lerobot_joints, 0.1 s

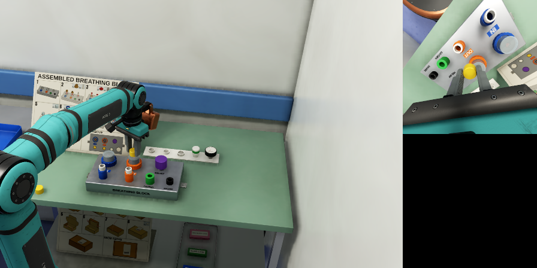R joints 31 -10 112 0 78 14, 481 -256 940, 0 0 -100, 70 71 -1, 28. Base. Camera -713 -251 1845, 80 -17 -57, -16 -98 5
{"j1.pos": 31.2, "j2.pos": -9.7, "j3.pos": 111.6, "j4.pos": -0.3, "j5.pos": 78.1, "j6.pos": 13.6, "grip.pos": 26, "forward.pos": 0.0, "left.pos": 0.0, "turn_left.pos": 0.0}

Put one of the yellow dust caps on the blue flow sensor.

{"j1.pos": 24.6, "j2.pos": -14.0, "j3.pos": 115.2, "j4.pos": 0.0, "j5.pos": 78.9, "j6.pos": 20.2, "grip.pos": 22, "forward.pos": 0.0, "left.pos": -0.1, "turn_left.pos": 0.0}
